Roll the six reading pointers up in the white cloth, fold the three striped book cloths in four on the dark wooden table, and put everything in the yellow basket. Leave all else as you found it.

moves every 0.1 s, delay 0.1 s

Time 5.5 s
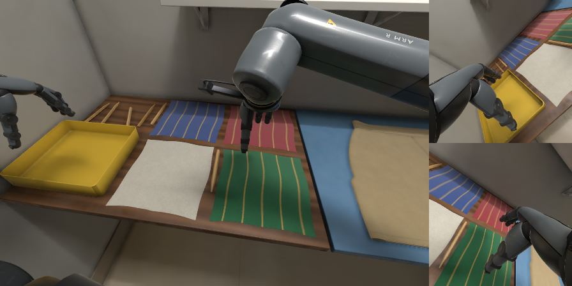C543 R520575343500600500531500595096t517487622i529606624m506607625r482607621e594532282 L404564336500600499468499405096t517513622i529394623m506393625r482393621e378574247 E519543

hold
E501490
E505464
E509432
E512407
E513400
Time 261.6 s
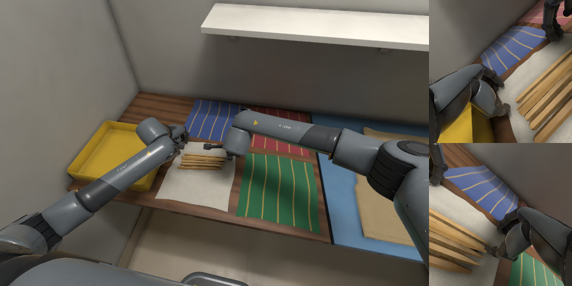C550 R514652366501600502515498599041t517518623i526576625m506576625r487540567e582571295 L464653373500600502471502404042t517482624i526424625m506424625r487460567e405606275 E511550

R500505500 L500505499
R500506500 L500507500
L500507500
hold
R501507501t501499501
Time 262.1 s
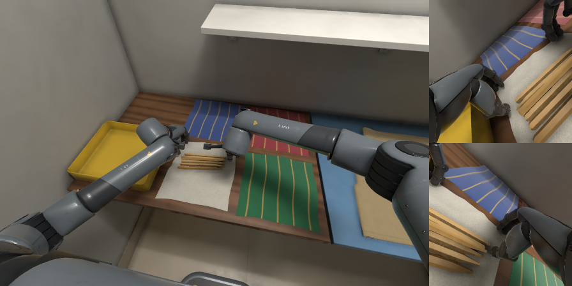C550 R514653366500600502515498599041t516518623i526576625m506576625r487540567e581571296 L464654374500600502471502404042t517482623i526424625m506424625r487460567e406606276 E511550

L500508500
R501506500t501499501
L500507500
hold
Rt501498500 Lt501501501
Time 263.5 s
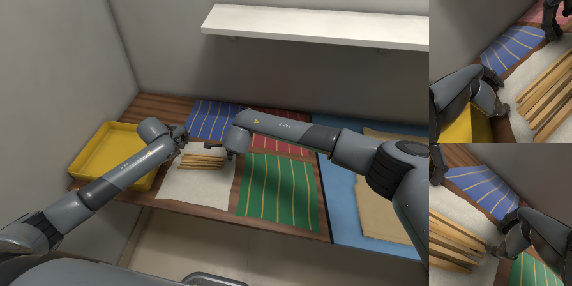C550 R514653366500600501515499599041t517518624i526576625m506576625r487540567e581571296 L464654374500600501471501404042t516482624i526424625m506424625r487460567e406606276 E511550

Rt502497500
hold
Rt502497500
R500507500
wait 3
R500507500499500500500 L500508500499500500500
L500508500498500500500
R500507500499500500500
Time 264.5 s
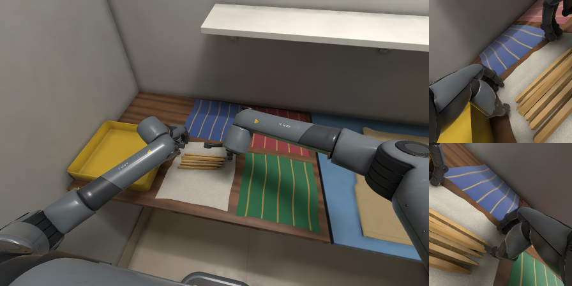C550 R514653367500600500515500599042t517517623i526576625m506576625r487540567e581571296 L464654374500600500471500404042t517482623i526424625m506424625r487460567e406606277 E511550

hold
Ri500501500 Lt502501501
R500508499
Rt500499500
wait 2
Rt500499500 Lt502502500
L500509500499499500500
hold
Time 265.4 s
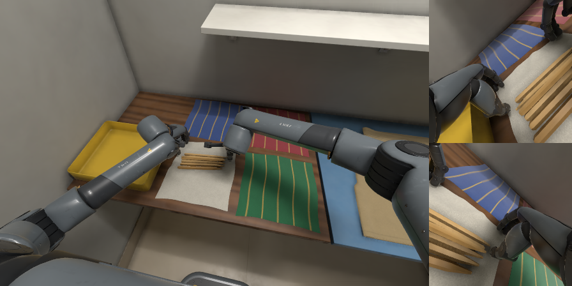C550 R514653367500600500515500599042t517517623i526576624m506576624r487540567e581571297 L464654374500600499471499404042t517482624i526424624m506424624r487460567e406605278 E511550

Ri500501500 L500508500499500500500m500500501
Rt500500501m500501501
hold
Ri500501501 Lm500499501
Rt499500500
Lt501500500
Lm500498501
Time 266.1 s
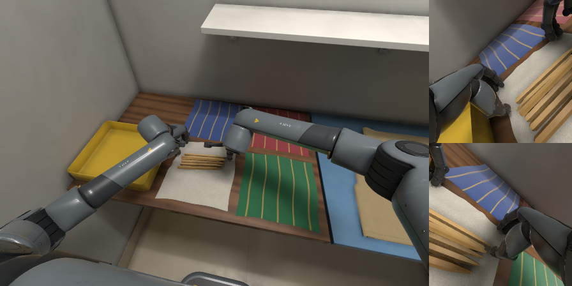C550 R514653367500600500515500599042t517517624i526576625m506576625r487540567e581571297 L464654375499600499471499404043t517483624i526424624m506425624r487460567e406605278 E511550

hold
Rt500505500i499494500m500495500 L499509498t500495500i500504500m500504500
R500509498 L499509497
R500509496i499493500m500494500 L499510496498500501500i500504500m500505500
R500509496498500499500t500505500i499493500m500495500 L498510497t500496500i500504500m500504500
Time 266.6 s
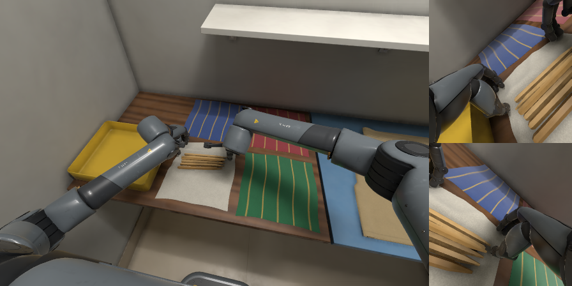C550 R514653366500600500515500599036t516520624i526573625m506572625r487540567e581571297 L464654374499600499471499404037t517480624i526427624m506428624r487460567e406605278 E511550

R501510496t500505500i499493500m500495500 L498510497498500500500t500496500i500504500m500504500
R500510496497500500500t500505500i500497499m500495500 L498511496497499500500t500496500m500504500
R500511495496500500500t500505500m500494500 L498511495497499501500t500496500i500504500m500504500
R500511495496500500500t500505500m500494500 L498511495496500501500t500496500i500504500m500504500
R501510495496500500500t500505500m500495500 L498511495t500496500i500499500m500504500
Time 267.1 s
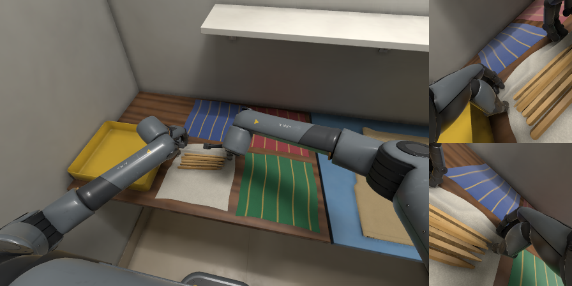C550 R513653365499600499515502599023t516526624i526569624m506564624r487540567e581571297 L464654372499600498472497404027t516475623i526430624m506433624r487460567e405605277 E511550

R501510495496500500500t500505500i500501500m500495500 L497511495495500502500t500496500m500504500
R500510495495500500500t500505499m500495500 L497511495494500503500t500496500m500504500
R500510495494500500500t500505499m500495500 L498511495494500503500t500496500i500499500
R500510495494500500500t500505500i500502501m500495500 L498512495494500502500t500496500i500499500m500504500
R500510495494500500500t500503500m500495500 L497512495494500502500t500496500i500499501m500504501
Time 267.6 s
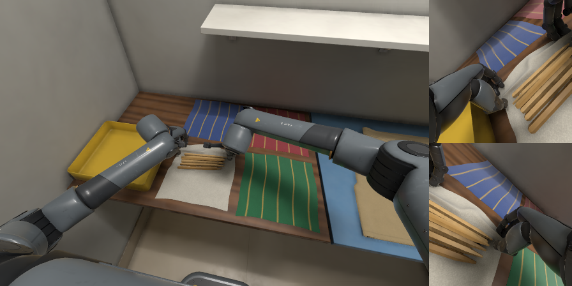C550 R513653363499600494515506599013t517534623i526569624m506557625r487540567e582571296 L463654371498600493472493404020t517469623i526426624m506439624r487460567e405605278 E511550

R500511496495500500500t500503500m500495500 L497512495494500502500t500496500i500498501m500504501
Rt500504500m500495500 Lt500496500m500505500
Rm500494499 Lt500496500m500506500
Rt500504500m500494499 Lt500496500m500506500
Rt500505499m500497499 Lt500496500m500505500
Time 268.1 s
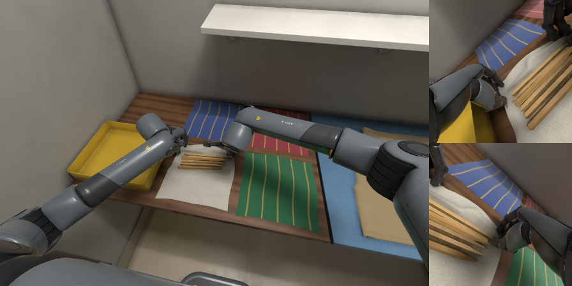C550 R513652363498600492515509599008t516537624i526571624m506552625r487540567e581571297 L463653370498600491472491405012t517464624i526423624m506446625r487460567e405604278 E511550

Rt500506499m500499499 Lt500496500m500506499
Rt501503499m500497498 Lt500496500
Rt502511496i500497499m500493496r500500499 Lt500495500m500504499
Rt503519492i499492498m500488494r500500497 Lt500494499
R501511497t503525488i499489497m500485492 Lt500493499m500503499
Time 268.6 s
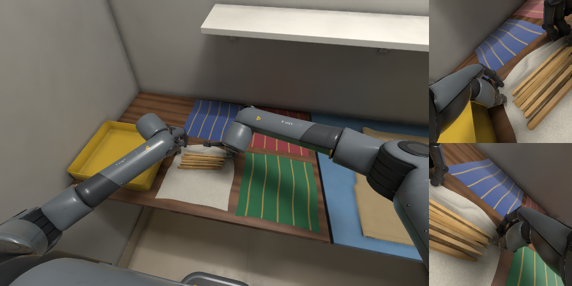C550 R513653362498600491515509599003t517541623i526569623m506551625r487540566e581571297 L463653370498600491472491405008t517461625i526423624m506449626r487460567e405604278 E511550

Rt502522490i499492499m500486493r500500497 Lt501492497i500503500m500506497
Rr500500497 Lt502482493i499508499m500511494r500500497
Rr500500497 Lt503473488i499513498m500515491
Rr500500497 Lt503473487i499513498m500516491r500500497
Rr500500497 Lt502478489r500500497
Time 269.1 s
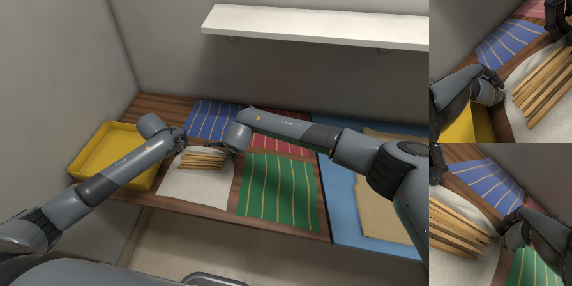C550 R513653362498600490514510598000t519545622i525561622m506550624r487540561e581571296 L463654370498599490472490405000t519453622i526431623m506450625r487460564e405604278 E511550

Lr500500497
Rr500501497 Lr500500497
Lr500500497
L498511498
R501507498r500501499 L498510498498500501500r500499497
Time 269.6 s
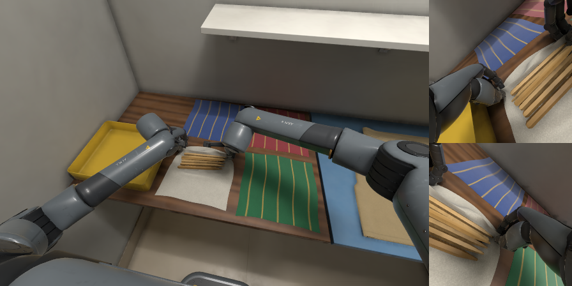C550 R513653362498599490514510598000t519545622i525561622m506550624r487541557e581571296 L463654370497599490472489405000t520451621i526431623m506451625r487460560e405604278 E511550

R501505498500500499500r500502499 L498508498
R501503498 L498506497499500501500
R501501499501500500500m500486493 L498503497500500501500t500482491r500499499
R500498499501500500500t501520491i500497499 L498501498500499501500
R499496499501500500500 L499499499500499500500r500499499
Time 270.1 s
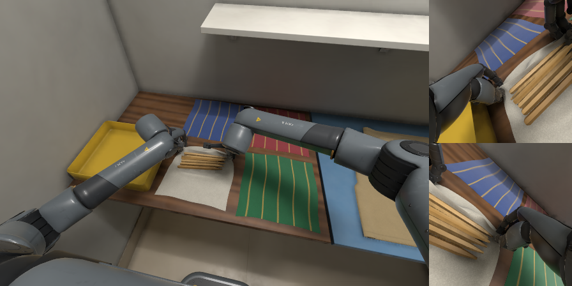C550 R513653360499600491514509599000t519546621i525562622m506549625r486543556e582571296 L463653368497600491472490405000t521445619i526430624m506457622r487458557e404604276 E511550

R499495499501500499500 L499497499501500500500m500505497
R500495498502500499500m500487493 L499496499502500500500m500501500
R500494498 L500495499t501490495
R500495499501501500500i500495499 L500496499501499500500
R500497500 L500497499
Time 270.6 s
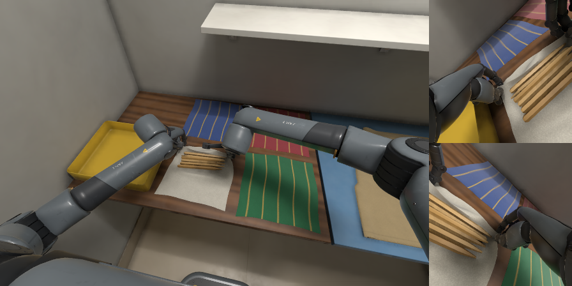C550 R513650360500600494515506599000t520547621i525563623m506549625r486543556e583569295 L462651368497600493472492404000t519442618i526429624m506463619r486458556e404604275 E511550

R500499500501500500500t501518491 Li499510498
Rm500487492
hold
Rt500518491i500494498
Rm500488493
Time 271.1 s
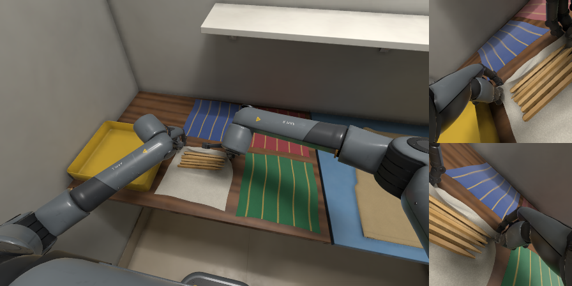C550 R513649360500600495515505599000t520549621i525563623m506547624r486543556e584569295 L462651367497600493473492404000t519442618i526429624m506463619r486458556e403604275 E511550

hold
R500500500 L500499500
R500499499 L500498500501500500500
R500497499501500500500 L499497499502500499500
R500496498503500500500 L499497498503500499500
R500495497503500499500 L499495497503500499500
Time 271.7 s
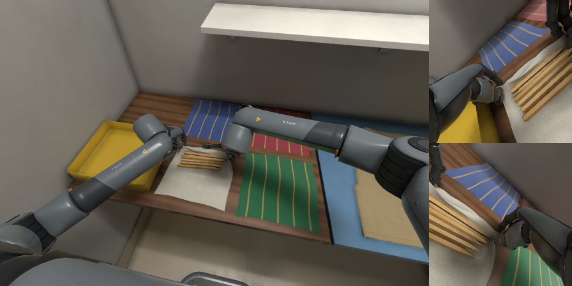C550 R513649359500600495515505599000t520549621i525564623m506546624r486543556e584568295 L462650367498600494473494404000t519442618i526429624m506463619r486458556e403604274 E511550

R500495497503500499500 L498494496503499499500
R499494497504500500500 L497494496504499498500
R500495496504500500500 L498494496505499498500
R500495496504500499500 L498494495505499499500
R500495496504500499500 L498495495504499499500
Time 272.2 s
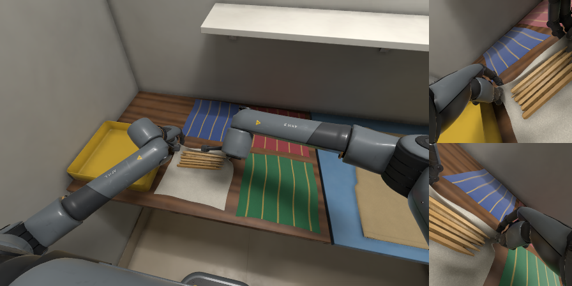C550 R513646358500600502515498599000t520549621i525564623m506546624r486543556e586567295 L462647366501600502474502403000t519442618i526429624m506463619r486458556e401605269 E511550

R500495496505500499500 L498495496504500499500
R500496496505500499500 L498496495505500499500
R500497496504500499500 L498495495505499499500
R500497495504500499500 L498496495504499498500
R500496495504500499500 L498496495505499498500
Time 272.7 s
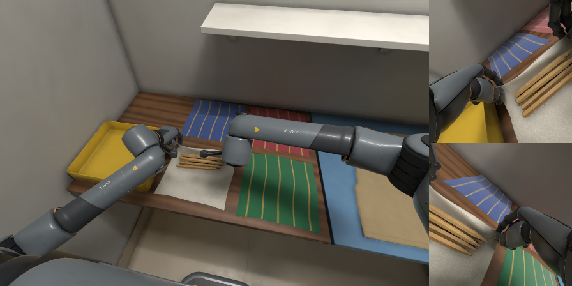C550 R513643356502599511515489598000t520549621i525564623m506546624r486543556e587566295 L461644363503599510475511404000t519442618i526429624m506463619r486458556e399605263 E511550

R500497496505500499500 L498496495505499499500
R500498496504500500500 L498497495504499499500
R500498496503500500500 L498498496504499499500
R501499497503500499500 L499498497
R501500497 L499498498502500500500
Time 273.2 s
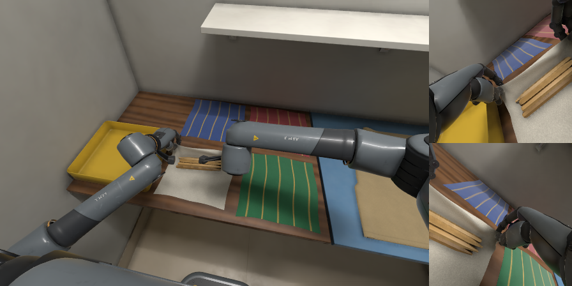C550 R513641354502598518515482597000t521550620i525565623m506543622r486543556e588566294 L460643361505598519477519405000t519442618i526429624m506463619r486458556e399606256 E511550

hold
hold
hold
hold
hold
